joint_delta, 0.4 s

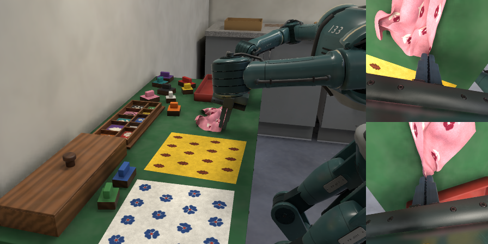R joints 72 65 -85 123 -113 78 -30, 406 -257 29, 21 1 -98, 98 0 21, 2. L joints 84 10 -99 101 71 -82 4, 406 -34 28, 19 -1 -98, -98 0 -19, 2. Torso joints 317. Base. Camera 279 1020 490, 22 -89 -40, -97 -24 0

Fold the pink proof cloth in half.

R500500500499501501499498 L501499499500499498500499 B500500500
